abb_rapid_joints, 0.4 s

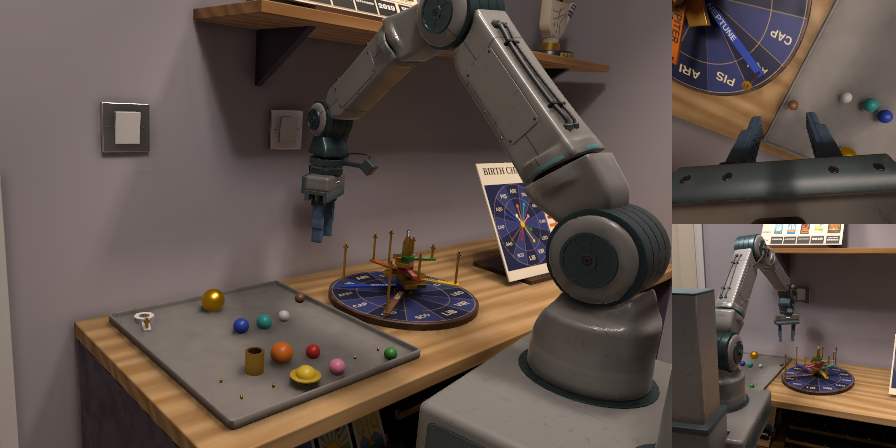R joints 4 35 -9 90 7 54 -39, 614 -96 152, 2 0 -100, -41 91 -1, 49. Torso joints 507. Base. Camera -127 722 423, 64 -74 -22, -75 -66 6
MoveAbsJ [3.6,35.5,-9.0,90.0,6.6,54.0,-39.0], vmax, fine, tool0;
g_MoveTo 49.0;
Set_torso [507.1];
Set_base [0.0,0.0,0.0];

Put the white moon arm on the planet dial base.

MoveAbsJ [-8.9,42.4,-12.5,78.6,9.9,58.2,-9.6], vmax, fine, tool0;
